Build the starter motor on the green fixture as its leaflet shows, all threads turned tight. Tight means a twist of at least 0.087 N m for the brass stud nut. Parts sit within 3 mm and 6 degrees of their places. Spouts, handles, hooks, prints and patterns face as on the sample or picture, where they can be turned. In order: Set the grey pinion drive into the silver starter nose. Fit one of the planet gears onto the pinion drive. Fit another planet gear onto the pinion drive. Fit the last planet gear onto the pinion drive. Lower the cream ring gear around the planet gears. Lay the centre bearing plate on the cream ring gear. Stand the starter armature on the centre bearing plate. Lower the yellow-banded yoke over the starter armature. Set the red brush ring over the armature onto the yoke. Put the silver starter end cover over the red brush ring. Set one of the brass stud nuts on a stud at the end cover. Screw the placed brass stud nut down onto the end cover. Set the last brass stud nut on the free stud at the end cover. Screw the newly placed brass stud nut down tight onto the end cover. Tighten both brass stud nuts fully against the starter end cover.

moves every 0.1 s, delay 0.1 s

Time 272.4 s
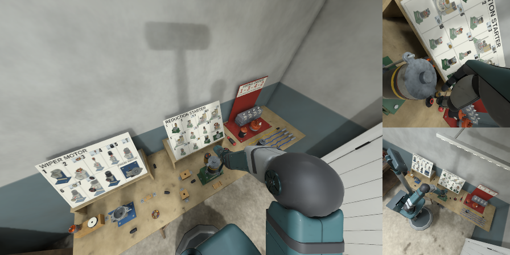C550 R552683344534592518452500588006t513531624i516560625m506544574e552557266 E562550

R492500497501499500500
R493500500500499500500t503503500
R494500503500499500500
R495499500500499500500t504506500
R495498492500499500500t503508499
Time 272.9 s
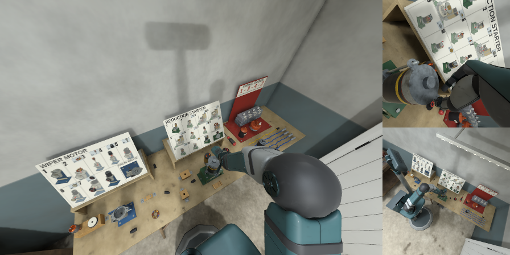C550 R549683344533592519450500587010t515527626i516561625m506544574e551557266 E562550

R497498485t502509498
R502499483t500505499
R505499486500501500500t500501499
Rt499498500
Rt499497500
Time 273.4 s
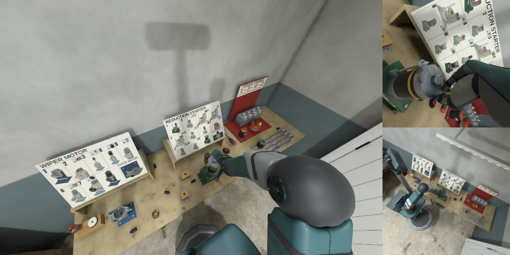C550 R549683337533592519451500587003t516534624i516561625m506544574e551555263 E562550

hold
hold
R504501502500501500500
R507502504
R508502505500502500500
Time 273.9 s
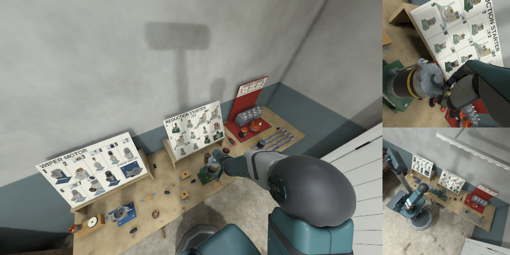C550 R551683338534592519451500587005t516532624i516560625m506544574e552555264 E562550

R507501505
R509501505i498502501
R511501503500502500500
R510501498
R508501496
